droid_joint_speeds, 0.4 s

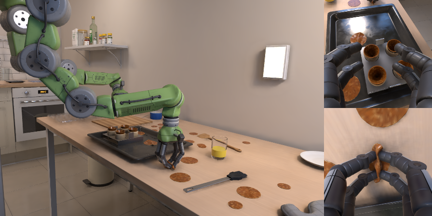R joints 28 -11 41 69 138 123 -55, 430 -383 13, 1 0 -100, -96 27 -1, 0, tips 19 -8 145, 18 8 144, -18 9 145, -18 -7 145. L joints 5 7 60 18 101 -132 33, 516 43 145, -22 -80 -56, -96 27 0, 52, tips 18 34 147, 18 -34 146, -18 -34 146, -18 34 146. Torso joints 717. Base. Camera -186 -1005 372, 67 73 -17, 74 -67 3

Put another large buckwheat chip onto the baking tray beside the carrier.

[-0.09, -0.13, 0.23, 0.10, -0.20, 0.32, -0.11, 1.00, 0.000, 0.000, 0.000, 0.000, 0.000, 0.000, 0.000, 0.000, 0.000, 0.000, 0.000, 0.000, 0.00, -0.01, 0.00, 0.00, 0.00, 0.00, 0.00, 0.59, 0.000, 0.000, 0.000, 0.000, 0.000, 0.000, 0.000, 0.000, 0.000, 0.000, 0.000, 0.000, 0.000, 0.000, 0.000, 0.000]
